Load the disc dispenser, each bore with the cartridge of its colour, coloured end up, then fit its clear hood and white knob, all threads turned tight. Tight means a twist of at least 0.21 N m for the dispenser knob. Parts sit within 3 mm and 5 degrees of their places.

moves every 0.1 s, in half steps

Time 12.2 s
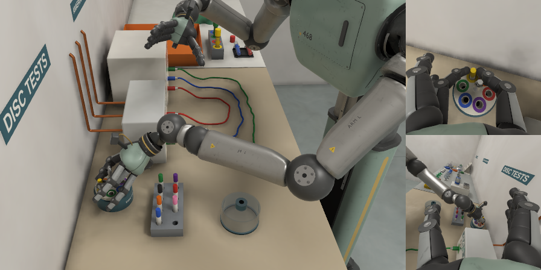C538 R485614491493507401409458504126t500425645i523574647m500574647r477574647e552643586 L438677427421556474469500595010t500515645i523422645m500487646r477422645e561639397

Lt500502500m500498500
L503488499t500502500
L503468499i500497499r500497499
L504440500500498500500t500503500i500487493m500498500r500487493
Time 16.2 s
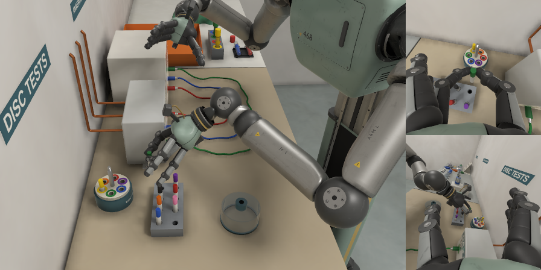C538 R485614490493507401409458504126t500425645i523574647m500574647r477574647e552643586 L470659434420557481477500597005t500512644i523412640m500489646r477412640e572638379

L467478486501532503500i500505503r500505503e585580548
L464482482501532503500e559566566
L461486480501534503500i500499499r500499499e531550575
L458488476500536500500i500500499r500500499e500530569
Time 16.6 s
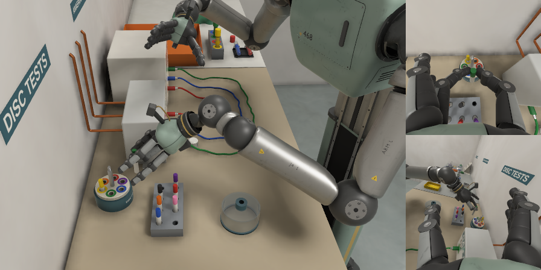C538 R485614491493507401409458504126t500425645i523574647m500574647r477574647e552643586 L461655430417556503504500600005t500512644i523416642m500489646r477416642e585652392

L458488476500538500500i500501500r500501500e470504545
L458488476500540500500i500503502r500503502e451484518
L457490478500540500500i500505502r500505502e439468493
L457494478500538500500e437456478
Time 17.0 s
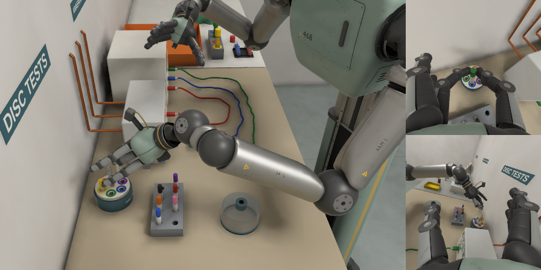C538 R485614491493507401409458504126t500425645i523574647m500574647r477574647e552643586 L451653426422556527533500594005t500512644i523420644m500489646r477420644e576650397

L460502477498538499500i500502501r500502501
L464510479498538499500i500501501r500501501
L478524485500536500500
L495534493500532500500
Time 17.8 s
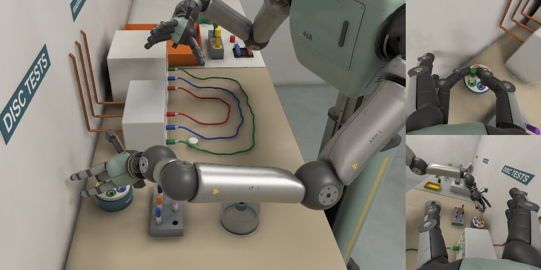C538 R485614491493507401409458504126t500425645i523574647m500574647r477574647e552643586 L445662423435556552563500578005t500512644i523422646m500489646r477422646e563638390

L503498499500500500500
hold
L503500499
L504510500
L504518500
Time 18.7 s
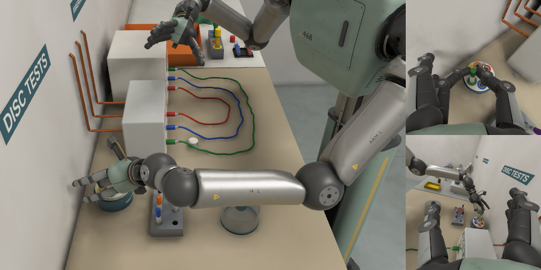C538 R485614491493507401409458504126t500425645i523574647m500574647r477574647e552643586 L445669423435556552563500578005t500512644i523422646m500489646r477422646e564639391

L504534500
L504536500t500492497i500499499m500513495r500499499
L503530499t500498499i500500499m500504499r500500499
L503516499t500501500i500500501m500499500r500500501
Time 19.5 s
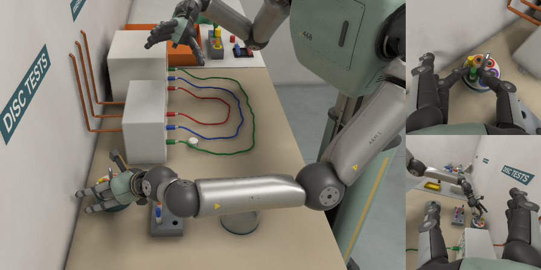C538 R485614491493507401409458504126t500425645i523574647m500574647r477574647e552643586 L445677423435556552563500578010t500514645i523422646m500487646r477422646e565641392

Lm500498500
Lm500499500
L503486499t500501500i500491495m500499500r500491495
L503468499i500488493r500488493
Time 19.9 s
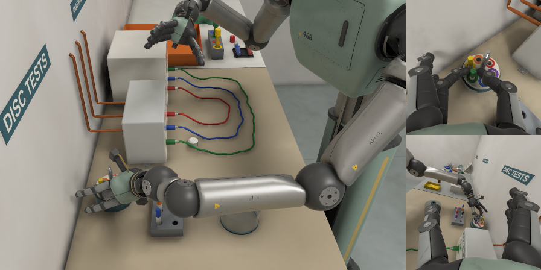C538 R485614491493507401409458504126t500425645i523574647m500574647r477574647e552643586 L445676423435556552562500578012t500516644i523420645m500486646r477420645e565641392

L512446495500494500500t500504500i500488493m500497500r500488493
L528432488500488500500i500488492m500496500r500488492
L549436475500484500500i500488491r500488491
L569446463502482501500i500490492r500490492
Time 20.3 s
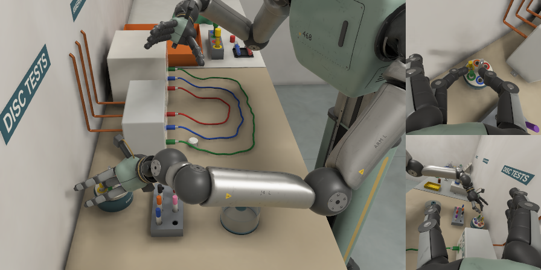C538 R485614491493507401409458504126t500425645i523574647m500574647r477574647e552643586 L450664420432556546556500583019t500519645i523405635m500482646r477405635e571644390

L579464458502480501500
L583474455502480501500i500496497r500496497
L585484456500482500500
L586494454500480500500
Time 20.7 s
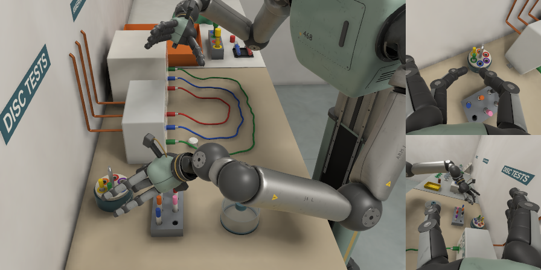C538 R485614491493507401409458504126t500425645i523574647m500574647r477574647e552643586 L468658411425556535543500590020t500520645i523397629m500481646r477397629e588651387

L566520464502482501500
L544548479502482501500
L521554491500486500500
L508544498500492500500
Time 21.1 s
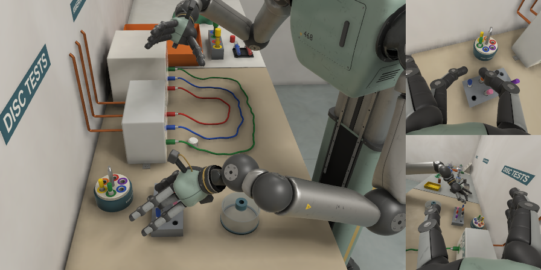C538 R485614490493507401409458504126t500425645i523574647m500574647r477574647e552643586 L478666405421556526531500595020t500520645i523397629m500481646r477397629e603657390

L502524501500496500500
hold
L503500499
hold
hold
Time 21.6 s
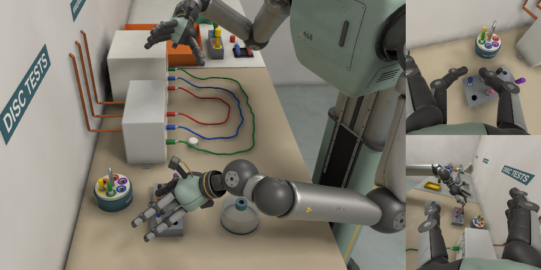C538 R485614491493507401409458504126t500425645i523574647m500574647r477574647e552643586 L478669405421556524529500596020t500520645i523397629m500481646r477397629e605658392

L504506498
L507518492
L508528491
L508530493
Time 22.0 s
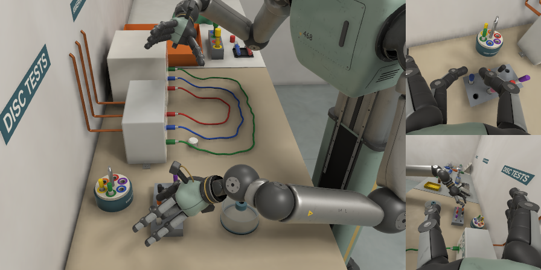C538 R485614491493507401409458504126t500425645i523574647m500574647r477574647e552643586 L479672404421556524529500596020t500520645i523397629m500481646r477397629e607658392

L506528497t500497500m500503500
L504522498t500496500m500504500
L503514499m500504500
Lt500496500m500504500
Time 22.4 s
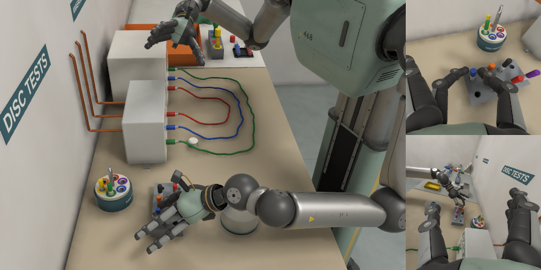C538 R485614491493507401409458504126t500425645i523574647m500574647r477574647e552643586 L479678403421556524529500596014t500517644i523397629m500485646r477397629e609659394

Lt500496500m500504500
Lt500496500m500504500
Lt500498500m500502500
Lt500497499m500506498
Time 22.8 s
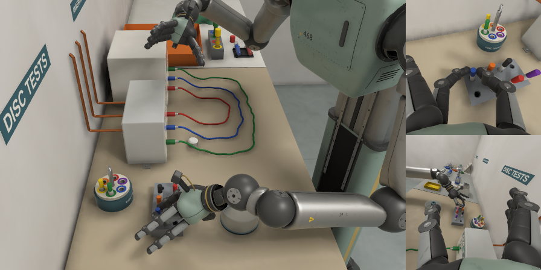C538 R485614491493507401409458504126t500425645i523574647m500574647r477574647e552643586 L479678403421556524529500596009t500514645i523397629m500487647r477397629e609659394

Lt500493497i500503503m500513494r500503503
Lt500489495i500507506m500519491r500507506
Lt500489495i500507506r500507506
Lt500488495i500507505r500507505
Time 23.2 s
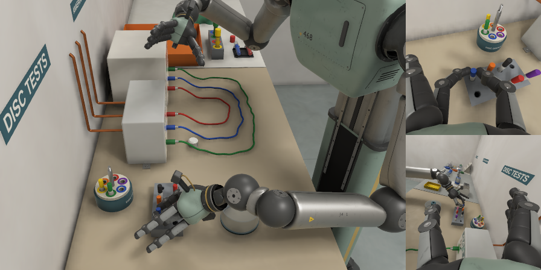C538 R485614491493507401409458504126t500425645i523574647m500574647r477574647e552643586 L479678403421556524529500596006t500513644i523403634m500489646r477403634e609659394

Li500507505r500507505
Li500506504r500506504
L503484499i500507504r500507504
L503466499i500507504r500507504
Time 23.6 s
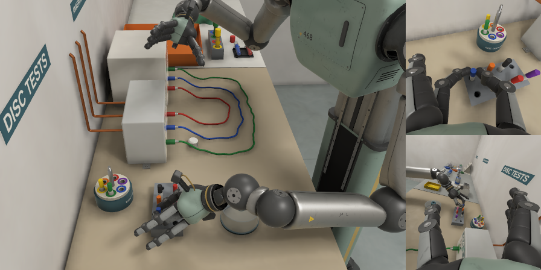C538 R485614491493507401409458504126t500425645i523574647m500574647r477574647e552643586 L479677403421556524529500596006t500513644i523411639m500489646r477411639e608659393

L499442502i500507504r500507504
L494422506i500507503r500507503
L476418521500498500500
L456432541i500504502r500504502
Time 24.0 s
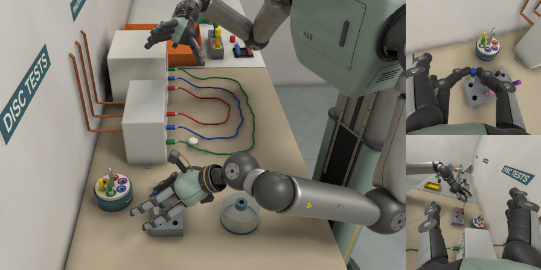C538 R485614490493507401409458504126t500425645i523574647m500574647r477574647e552643586 L477662405420556523528500596006t500513644i523420644m500489646r477420644e601657391

L440450558
L431462564500498500500
L430474566e431484528
L431480564499498502500e439482527
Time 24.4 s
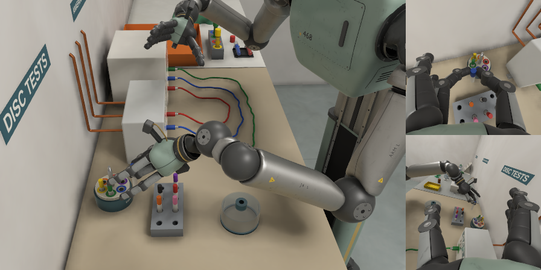C538 R485614491493507401409458504126t500425645i523574647m500574647r477574647e552643586 L462654419421556523527499596006t500513644i523421645m500489646r477421645e584653396

L444502553499498502500e458490525
L459532539500498500500e481498517
L479544520
L493540508
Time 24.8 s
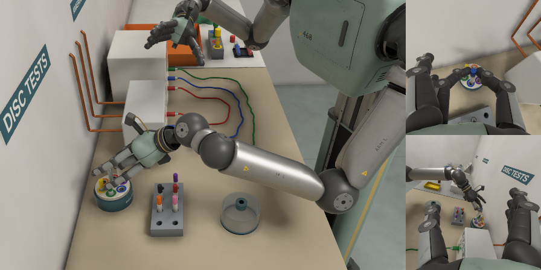C538 R485614491493507401409458504126t500425645i523574647m500574647r477574647e552643586 L451659428420557522526500596006t500513644i523421645m500489646r477421645e578652400

L504524500
L505510499
hold
hold
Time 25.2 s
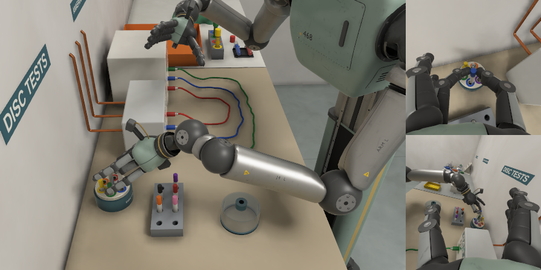C538 R485614491493507401409458504126t500425645i523574647m500574647r477574647e552643586 L451663428420556522526500597006t500513644i523421645m500489646r477421645e580653400

L500508496
L499518493
L501522494
L503520495
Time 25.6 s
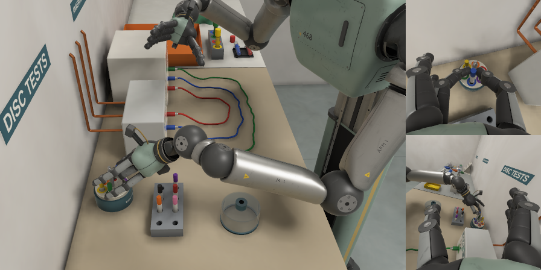C538 R485614491493507401409458504126t500425645i523574647m500574647r477574647e552643586 L451667427420556522526500596006t500513644i523421645m500489646r477421645e581653400

L504522498
L503524499
L503532499
L503540499t500491497i500501500m500513495r500501500
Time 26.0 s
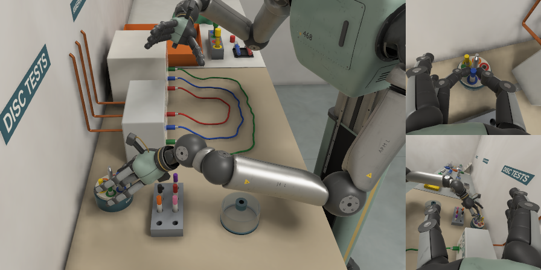C538 R485614491493507401409458504126t500425645i523574647m500574647r477574647e552643586 L451673427420556522526500597006t500513644i523421645m500489646r477421645e583654400

L503534499t500497499m500505499
L503520499t500501500i500499500m500499500r500499500
L503508499i500499500r500499500
Lm500500499
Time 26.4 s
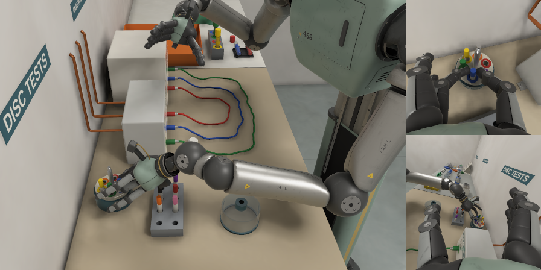C538 R485614491493507401409458504126t500425645i523574647m500574647r477574647e552643586 L451678427420556522526500597010t500514645i523421645m500487646r477421645e584655400

Lt500501500m500500499
Lt500502500m500499500
L503496499m500499500
L503478499e492494493
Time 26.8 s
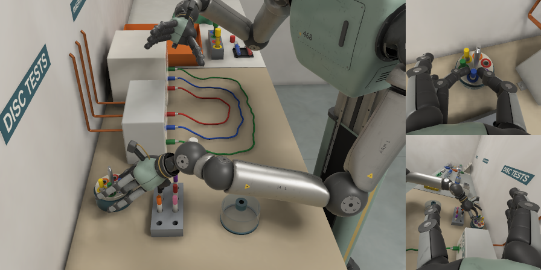C538 R485614491493507401409458504126t500425645i523574647m500574647r477574647e552643586 L451677427420556522526500597012t500516645i523421645m500486646r477421645e584655400

L505456499500502500500t500502500i500491495m500498500r500491495e489492491
L523436497500514500500t500504500i500486492m500496500r500486492e489490482
L545428493500526500500i500486492r500486492e494488471
L574446487500532500500i500487491r500487491e511490460
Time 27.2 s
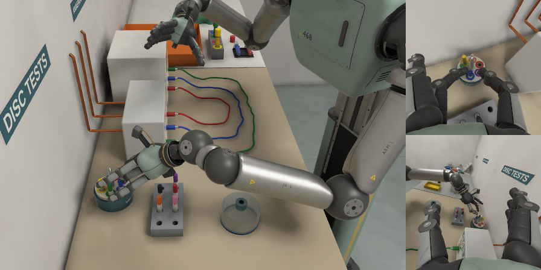C538 R485614491493507401409458504126t500425645i523574647m500574647r477574647e552643586 L457664427423556531538500593019t500519645i523407637m500483646r477407637e583653396

L597470484500536500500i500491493r500491493e532494452
L608484483500538500500
L606494484501536498500
L595512487501536498500i500496496r500496496e548482435
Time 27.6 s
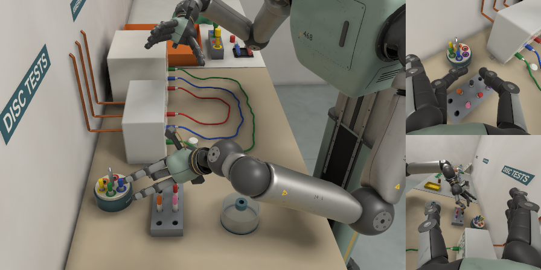C538 R485614491493507401409458504126t500425645i523574647m500574647r477574647e552643586 L479661424434556550561501580020t500520645i523402633m500482646r477402633e592652386

L579530490501534498500e548472428
L548538493503526499500e531474446
L519538495503516499500i500495496r500495496e509484473
L503522499500508500500
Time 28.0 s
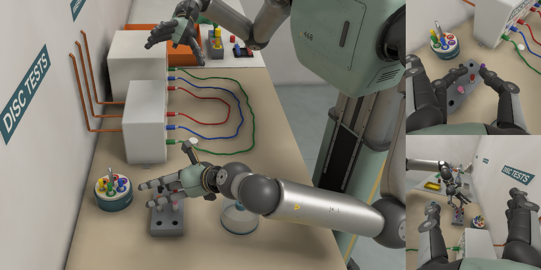C538 R485614490493507401409458504126t500425645i523574647m500574647r477574647e552643586 L488669423443556560573500569020t500520645i523401633m500482646r477401633e599648375

L500506500i500497497r500497497
Li500497497r500497497
Li500497497r500497497
L504500500
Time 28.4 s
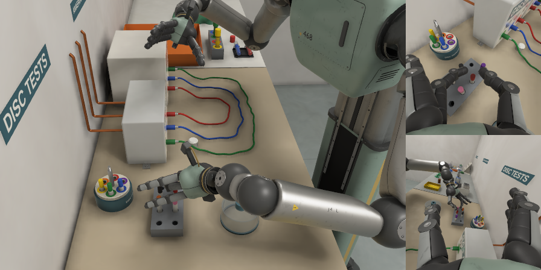C538 R485614491493507401409458504126t500425645i523574647m500574647r477574647e552643586 L487669423443556560573500568020t500520645i523401632m500482646r477401632e598647375

L502512501
L502524501
L503528502
L503528502t500499500i500497497r500497497
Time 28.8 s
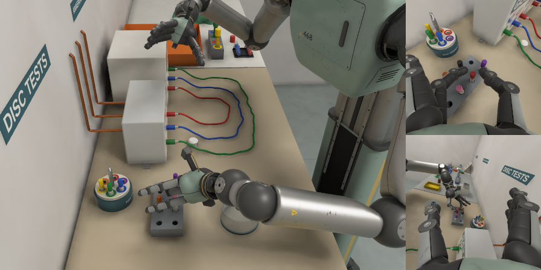C538 R485614491493507401409458504126t500425645i523574647m500574647r477574647e552643586 L487674424443556561573500568020t500520645i523400632m500482646r477400632e599648376

L502526501t500496500m500504500
L502520501
L503510499t500496500
L503502499500500500500t500496500m500504500
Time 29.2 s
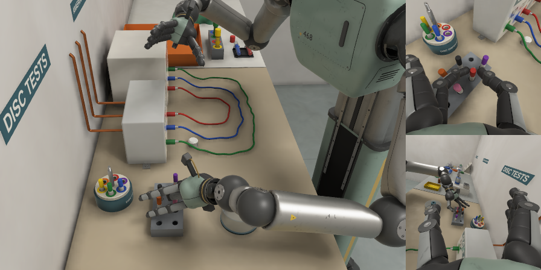C538 R485614491493507401409458504126t500425645i523574647m500574647r477574647e552643586 L488678424443556561573500568012t500516645i523401632m500486646r477401632e600649378

Lt500496500
Lt500496500m500504500
Lt500498499i500497497m500503499r500497497
Lt500494498i500499499m500510496r500499499
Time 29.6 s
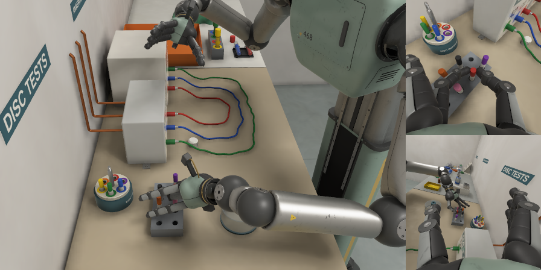C538 R485614491493507401409458504126t500425645i523574647m500574647r477574647e552643586 L488678424443556561573500568009t500514645i523401633m500487647r477401633e600649378

Lt500490495i500502502m500517492r500502502
Lt500489495i500505504m500518492r500505504
Lt500488495i500506504m500518492r500506504
Li500506504r500506504
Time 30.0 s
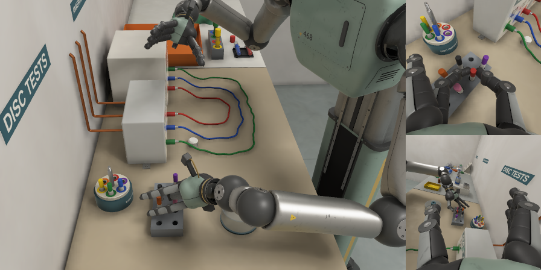C538 R485614491493507401409458504126t500425645i523574647m500574647r477574647e552643586 L487678424443556560573500568006t500513644i523408637m500489646r477408637e600649378

Li500506504r500506504
L502496501i500507504r500507504
L503478499
L503458499500498500500i500505503r500505503
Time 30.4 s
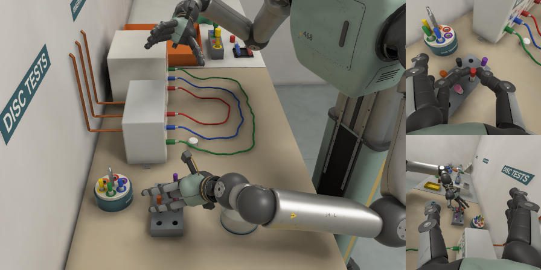C538 R485614491493507401409458504126t500425645i523574647m500574647r477574647e552643586 L487675424443556560573500569006t500512644i523415642m500489646r477415642e600649377

L501442498500492500500i500505503r500505503
L501436503500484500500
L494438506500476500500
L486448508500468500500
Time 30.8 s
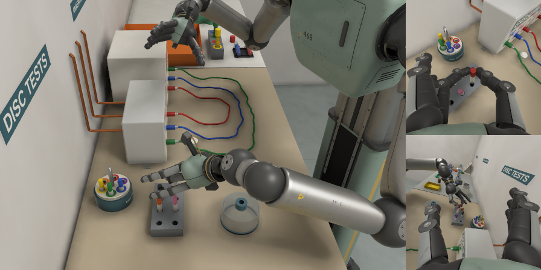C538 R485614491493507401409458504126t500425645i523574647m500574647r477574647e552643586 L486662424435556552562500578006t500512644i523419644m500489646r477419644e600649377

L475456511500464500500
L468462516502462501500
L462470518501464503500
L460476518499464502500
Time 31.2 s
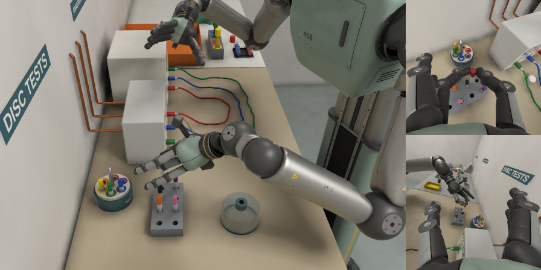C538 R485614491493507401409458504126t500425645i523574647m500574647r477574647e552643586 L479656427425556535542500591006t500512644i523419644m500489646r477419644e596652383

L457480519500462500500
L456484521500462500500
L456490521500464500500
L457494519499464502500
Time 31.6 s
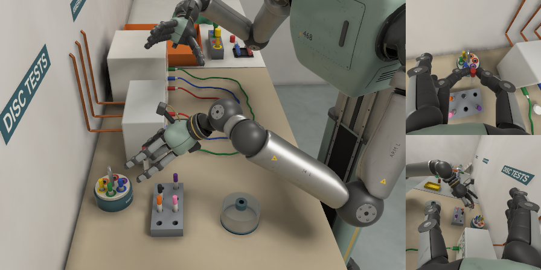C538 R485614491493507401409458504126t500425645i523574647m500574647r477574647e552643586 L469653431418556513516499599006t500512644i523419644m500489646r477419644e590655393

L458496517499464502500
L456500516498462499500
L457502515498462499500
L455502514499462502500
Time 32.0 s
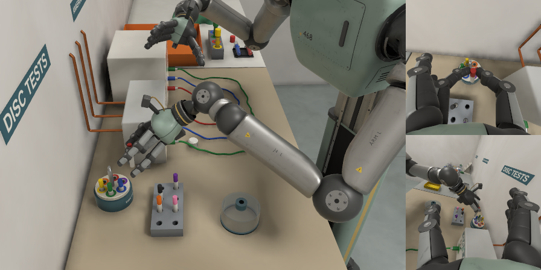C538 R485614491493507401409458504126t500425645i523574647m500574647r477574647e552643586 L457653435419557487484500599006t500512644i523419644m500489646r477419644e575645389

L453500514499462502500
L453500517499464502500
L455506518499464502500
L459512516499462502500
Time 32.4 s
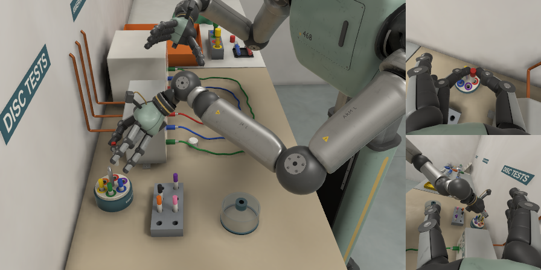C538 R485614491493507401409458504126t500425645i523574647m500574647r477574647e552643586 L447654438424556468461500592006t500512644i523419644m500489646r477419644e554631394

L476524509500466500500
L491534504500470500500
L500534500500480500500
L503528499500490500500
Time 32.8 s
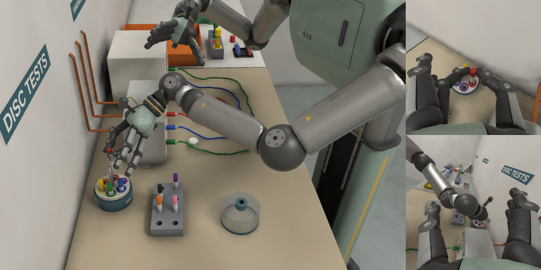C538 R485614491493507401409458504126t500425645i523574647m500574647r477574647e552643586 L444661439432556452442500582006t500512644i523419644m500489646r477419644e547626406

L503516499
L504506500
hold
hold
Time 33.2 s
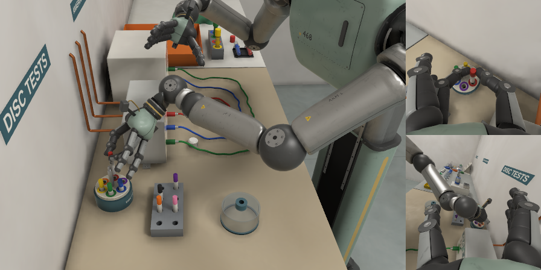C538 R485614491493507401409458504126t500425645i523574647m500574647r477574647e552643586 L444663439433556451441500581006t500512644i523419644m500489646r477419644e547627407

L501506503
L500516504
L501518503
L503518499
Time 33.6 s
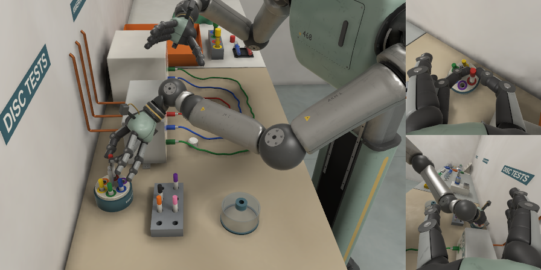C538 R485614491493507401409458504126t500425645i523574647m500574647r477574647e552643586 L444667440433556451441500581006t500512644i523419644m500489646r477419644e547628408

L504520498
L503524499
L502530501e508516523
L503536499t500492497m500514494
